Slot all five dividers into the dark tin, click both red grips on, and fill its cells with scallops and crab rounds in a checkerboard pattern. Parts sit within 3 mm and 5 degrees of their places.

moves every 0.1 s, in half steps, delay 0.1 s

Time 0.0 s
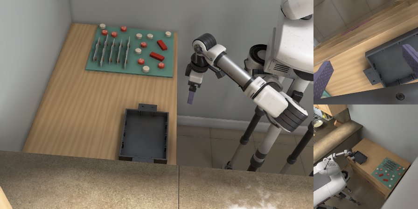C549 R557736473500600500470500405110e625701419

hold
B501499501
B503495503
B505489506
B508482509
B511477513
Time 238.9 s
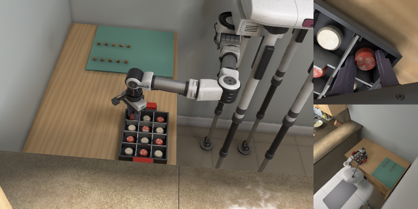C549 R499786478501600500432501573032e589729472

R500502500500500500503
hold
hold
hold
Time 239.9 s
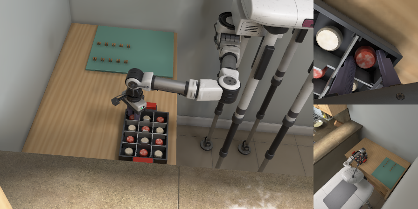C549 R499785478501600500432501574035e589729472

R500436500
R500428500
R500426500
R500426500500500500535
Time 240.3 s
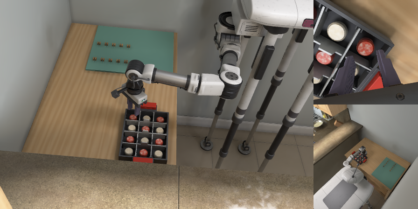C549 R499774478501600500432501574035e589723473

R500426500
R498426499
R498432499
R499442502
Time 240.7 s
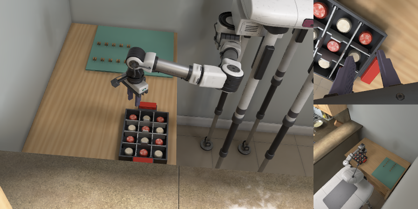C549 R499758478501600500432500574036e588715474

R500458500
R500472500
hold
R500496500
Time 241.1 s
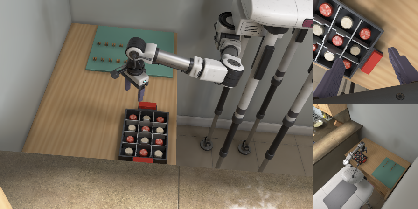C549 R499749479501600501433500574070e587710476

hold
hold
hold
hold
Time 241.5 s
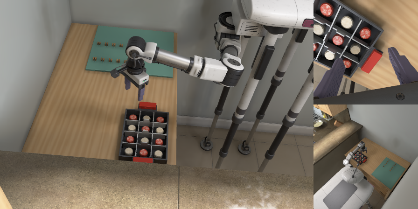C549 R499749479501600501433500574070e587710476

hold
hold
hold
hold
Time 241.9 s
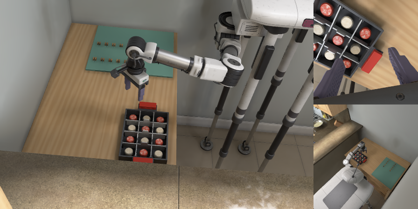C549 R499749479501600501433500574070e587710476

done
